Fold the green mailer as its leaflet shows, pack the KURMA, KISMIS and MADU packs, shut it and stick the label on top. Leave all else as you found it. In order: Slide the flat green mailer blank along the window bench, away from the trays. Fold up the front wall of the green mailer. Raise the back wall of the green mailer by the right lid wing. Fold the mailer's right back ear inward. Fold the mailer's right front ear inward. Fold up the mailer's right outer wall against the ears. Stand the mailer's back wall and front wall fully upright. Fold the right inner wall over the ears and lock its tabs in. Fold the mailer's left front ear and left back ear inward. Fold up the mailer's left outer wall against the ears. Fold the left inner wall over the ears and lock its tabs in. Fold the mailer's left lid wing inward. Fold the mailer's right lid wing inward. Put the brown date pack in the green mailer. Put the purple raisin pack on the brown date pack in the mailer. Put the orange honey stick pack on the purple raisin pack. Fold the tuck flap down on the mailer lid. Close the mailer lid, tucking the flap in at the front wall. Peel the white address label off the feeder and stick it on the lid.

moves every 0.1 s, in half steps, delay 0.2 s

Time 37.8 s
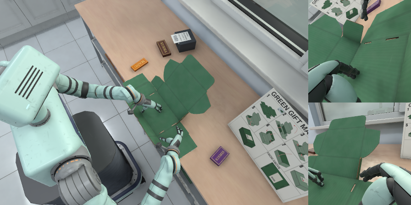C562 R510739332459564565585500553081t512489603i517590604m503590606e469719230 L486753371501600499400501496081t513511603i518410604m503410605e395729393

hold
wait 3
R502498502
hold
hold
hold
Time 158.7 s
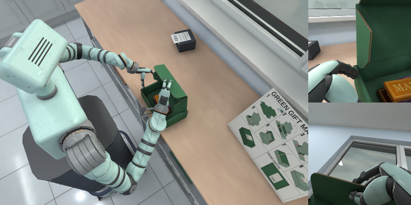C562 R508696380525517595521403511000t515533604i524543605m503543605e461731275 L486735406534574442415497447081t514510603i517411604m503410606e383710447

R507524505t501517493i494490495m501489494e483504521 Li499511502m500500499
Rt503517493i496492496e499500504 Lt489495499i499511502
R506504501 Lt492496500
Rt506516494i502494498m502485492 Lt494496500i500511502
Ri501493497m502487493
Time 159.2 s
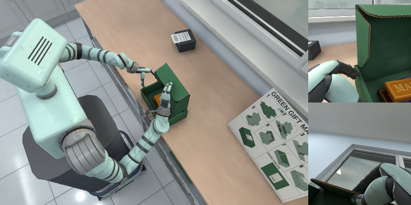C562 R509702382526509596511401506000t509533604i515542604m502548606e451735285 L486735406534574442415497447081t514509603i517415605m503410605e383710447

Lt495496500
Lt495495500
Lt494495500
Rt506516493m502485492
Lt495502500i499504501
R502500498495502509500t503508497i500496498m501492496 Lt497501501i500500501m500501500
R497494496491502518500t501500500i500501500m501500500 Lt497497501i500502501m500503500
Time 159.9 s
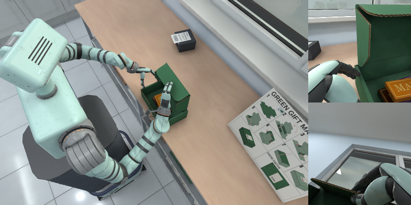C562 R509702382526509596511401506000t510533604i517542604m502548606e451735285 L486735407534574442415497447081t516508602i518416605m503410605e383710447

R495488495488500524500t501499500m501501500 Lt497489502i500506502m500506501
R491484495486500527500t501499500i500502500m501502500 Lt497491501i499504501m500504501
R491482495486500527500t500498500i500502500m500502500 Lt497495501i499502501m500501501
R491484494486500525500t500497500i500502500m500503500 Lt496495502i499500500
R488484492486500525500t501491500i500510500m500508499 Lt496498502i500499500m500498500
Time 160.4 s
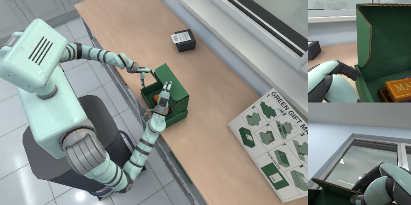C562 R507700381524522594528405516004t510531604i517545605m503551606e457733276 L486735407534574442415497447079t517507604i518416606m503415606e383710447

R488484492488500524500t502487500i500518499m501512498 Lt496499501i500498500m500498500
R488484492488500524500t502483500i500525498m501514499 Lt496501500i500498499
R488484492488500522500t501481501i500526498m501515500 Li500498499m500498499
R495478497486500523500t501485500i500514500m500512500 Lt495502499i500497499
R505468503482502526500i500504501m500508500
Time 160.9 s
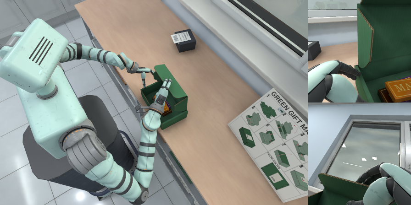C562 R504697379517539590549417527037t512516604i517567604m503565605e474723265 L486735407534574442415498447080t517506605i518415605m503412606e383711447

R513462504479504528500 Lt495502499
R513462506479504528500i500498501
R513462506478504526500
R513462506478506526500 Lt496502499
R513466506478504526500e555442535
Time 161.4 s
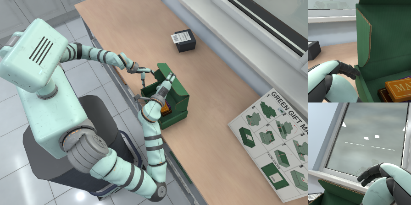C562 R505688380507558581568438538058t513504604i517575605m503575605e493710267 L486735407534574442415497447081t517507604i518414605m503411605e383711447

R516474507478502526500e550440530
R518480507479502528500e542444529
R518484509481502528500e536448528
R518488509480502526500
R518492509478502526500
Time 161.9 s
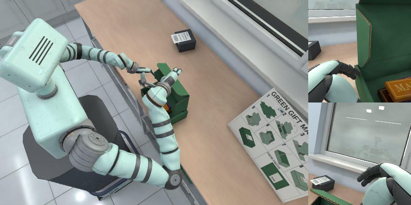C562 R509682382492573567582466546058t513504604i517575605m503575605e507695277 L486735407534574442415498447081t518508604i518414605m503411605e383711447

R518496509479500528500
R520502511481500528500
R522506510481500528500
R522506510481500528500
R516504507485500521500
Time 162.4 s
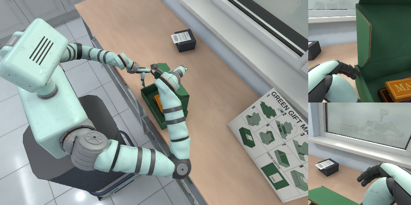C562 R514682385472581552587499549058t513504604i517575605m503575605e514682284 L486735407534574442415498447081t518508604i519414605m503411605e383711447

R507502503494500509500
hold
R500498498
hold
R508510501
R519532507498500502500
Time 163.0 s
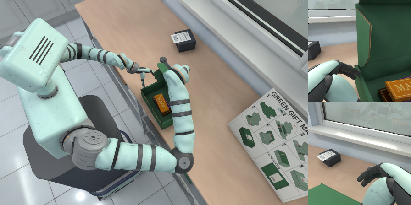C562 R516683386462581545586514549058t513504604i517575605m503575605e516677288 L486735407534574442415498447081t518508604i519413605m503411605e383711447

R513542504
R492538491498500502500
R472532481498500502500
R461530476
R459530477e488528478
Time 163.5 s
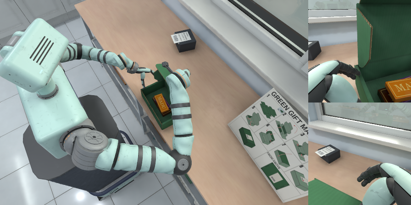C562 R517692386460581543586516548059t513504604i517575605m503575605e514682287 L486735407534574442415498447081t518508604i519413605m503411605e383711446

R457532477e486530478
R459534477502500498500t498499501e484530477
R464536478505500491500
R466538482508500486500
R471540483509500482500
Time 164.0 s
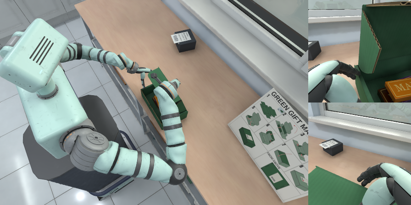C562 R506701380462581544586514548059t514504605i517575605m503575605e511689280 L486735407534574442415498447081t518508604i519413605m503411605e383711447

R475542484512498478500t499506500i500495500m500498500
R478544488515498473500t500518499i500488500m500493499
R484546491517500471500t501532496i500480498m500489499
R491548494517502471500t500525497i500486499
R495550495515502471500i500488498m500490499
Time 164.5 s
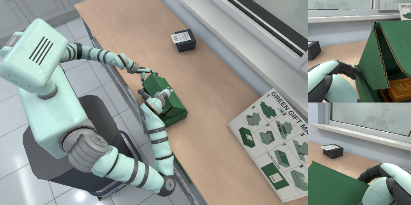C562 R499713376479581554587490549051t514507605i518568605m504573605e501702271 L486735406534574442415498447081t518508604i519413605m503411605e383711447

R495550497515500471500t499510498i499493499m500492500
R495550495515500471500t499506499i499497500m500494500
R490550492517500469500t500503499i499502501m500497501
R486538492t500501499i500504501m499498500
R489518494493500507500t500500499i500504501m499499501
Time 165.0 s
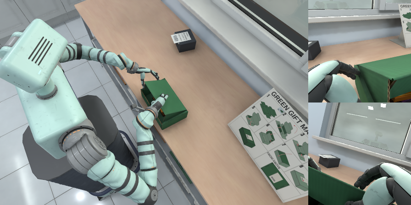C562 R497725375501574567579458544032t513517605i518557604m504565604e484715263 L486735406534574442415497447081t518509603i519412605m503411605e383711447

R491504495485500527500t500501500m499497500e530484509
R491500495481500532500t500502500i500502500m499496500e539480513
R491500497481500532500t500503500e535480516
R493500497482500534500t500503500m500493499e534480518
R497502496482500534500i500501500
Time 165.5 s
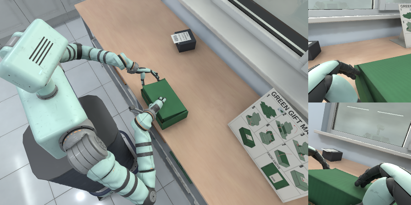C562 R493728373492579561584472547044t513510604i518562605m504572606e483716261 L486735406534574442415498447081t518509603i519412605m503411605e383711446

R498504498483500531500t500493500i500509500m500502499
R500506500483500529500t500495500
R500514498481498532500t500492500i500510500m499507500 Lt495498501i499511501m500505500
R500516498486500525500m499506500
R500508500494500511500m499506500 Lt496498500i499505501m500499500
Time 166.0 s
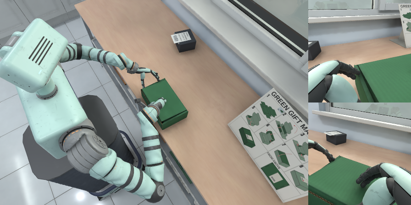C562 R492729372468582548587506549050t513508604i518570605m504571605e491711267 L486735406534574442415498447081t517511603i519412605m503411605e383711446

Rm499505500 Li499498500
Rm499504501
hold
hold
hold
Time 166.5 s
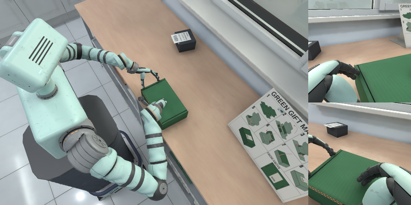C562 R491731372461581544586515549059t513504604i518574605m503576605e494709268 L486735406534574442415497447081t517511603i519412604m503412605e383711446

Lt496494502i499503501m500501500
Lt496486504i499508503m500504501
Rm499501500 Lt497478504i499513503m500507501
Lt496481504i499512503m500505501
R502490498 L500498500t496487502i499509502m500502500
R503474493 L496486503t494500499i499502500m500496499
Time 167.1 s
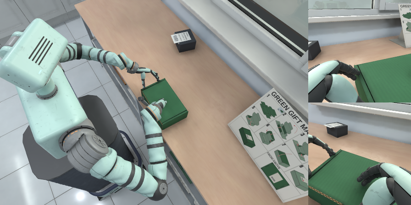C562 R492731372461581544586515549059t513504604i518574605m503576605e494709268 L486735406534574442415497447079t518506605i518413605m503415606e383710447

R504460489m501499500 L493472507t494512496i500493497m500491498
R504456489 L492464510t497517495i500488496m500491498
R501466492 L491470508
Rm500499500 L494484503
R498494498 Lt500503499
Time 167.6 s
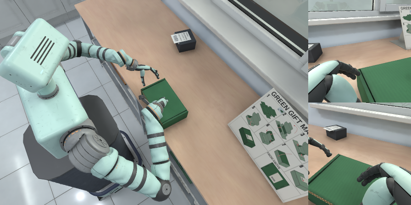C562 R493724370461581544586515549059t513504604i518574605m503576605e497705267 L486730408534574442415497447081t513507604i518412604m503410604e382708449

hold
hold
R518496533502510489500t500506500i500494500m500494500 L479476520502500500500t500496502i500505502m500505501
R537494569504520479500t500511500i500488500m500489500 L460458538504500499500
R541494580506522475500t500512500i500487500m500488500 L471470530t500495502
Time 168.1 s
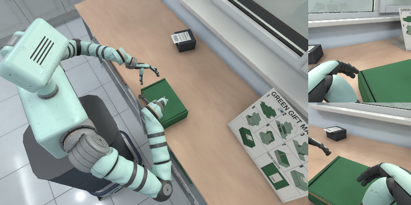C562 R494723371463581544587514548058t513504604i518574605m503575605e498704267 L484728409533574442415497447081t513513602i518408603m503408604e382706450

R543496580507522472500t500511500i500490500m500489500 L490490510t500496502i500502501m500504501
R546500577507524472500t500503500i500495500m500495500 Lt500497501i500502501m500506501
R548502575505524473500t500503500i500497500m500496500e494510580 L499498496t500497501i500507501
R552506574507522472500t500503500e497502576 Lt500496501i500506501m500505500
R553510572507522472500t501509498i500494499m500496499e493500574 Lt500496500i500504500m500504500
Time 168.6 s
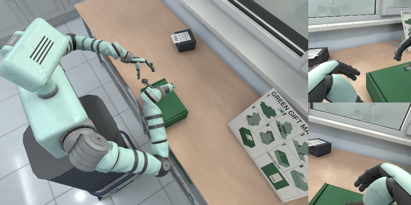C562 R507722393493584554595490528031t513517605i518560605m503561605e497711289 L480723414534575443415498447080t513508604i518413605m503416605e377701454

R553512572505522473500t500501500i500499500m500499500e489496577 Lt500496500i500503500m500504500
R551512568506520475500t499500500i500501500e489488573 Lt500497500i500503500m500505500
R529506539503512483500t499498501 Lt500496500i500503500m500505500
R508500511 Li500503500m500505500
Lt500497500i500503500m500505500
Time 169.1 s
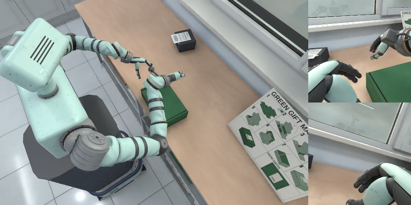C562 R522726413522580556594467509025t513520604i518558605m503558605e495710310 L480723414534575443415498447067t513502605i518421606m503423605e376701454

Lt500497500i500503500m500505500
Lt500497500i500503500m500505500
Lt500497500i500503500m500505500
Lt500497500i500503500m500505500
Lt500497500i500503500m500505500 B501502503
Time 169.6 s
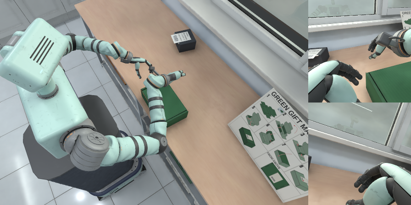C562 R523726413524579556593466509026t512520605i518559605m503558605e494709312 L480723414534575443415498447056t513497605i517426606m503430606e376701454

Lt500497500i500503500m500506500 B503509514
Lt500497500i500503500m500506500 B506518529
L495500507500500498500t500497500i500504500m500506500 B509527543
R494498509500500498500 Lt500496500m500506500 B512534555
Li500504500m500506500 B513539563
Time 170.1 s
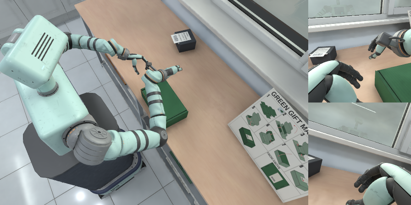C562 R517726425520579558593466514026t512520605i518559605m503558605e494709321 L473723424537576446419499442046t513493605i517430606m503438606e370701457

Lt500496500i500505500m500506500 B513541567
Lt500496500i500505500m500506500 B513541566
Lt500495500i500506500m500506500 B512538560
Lt500495500i500506500m500506500 B510532552
Lt500494500i500507500m500506500 B508524540
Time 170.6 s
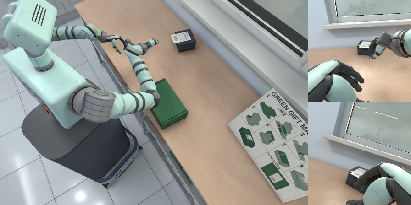C562 R482726475506579561586465537026t512520605i518559605m503558605e487710365 L441723463550575456435499424033t513488605i517437606m503447606e334701468

Lt500494500i500507500m500506500 B505515525
Lt500494500i500507500m500506500
Lt499493499i500507499m500505499
Lt499493499i500507499
Lt500494500i500506500
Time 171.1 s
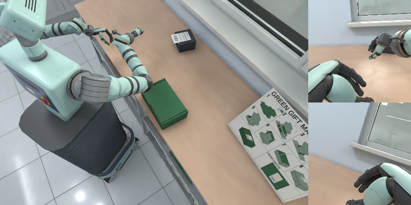C562 R464726492500579561582465545026t512520605i518559605m503558605e479710388 L424723476554575462443499418015t513480605i517447606m503456606e314701471

Lt500496500i500505500
L496498503t500496500i500505500
Lt500495500i500505500
Lt500495500
Lt500495500
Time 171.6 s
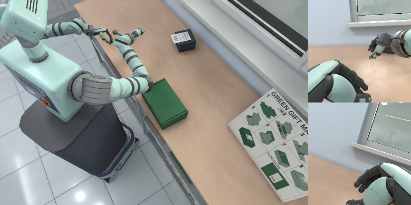C562 R464726492500579561582465545026t512520605i518559605m503558605e479710388 L424723476554575462443499418003t513472604i517455606m503458605e314701471

Lt500495500
R506496499500502498500 Lt500495500
R534494498500510490500 Lt501494498i500505498m500502499
R560490497500516480500 Lt502482492i499513494m500506497
R571490498500520476500 Lt501491496i500507497m500503499
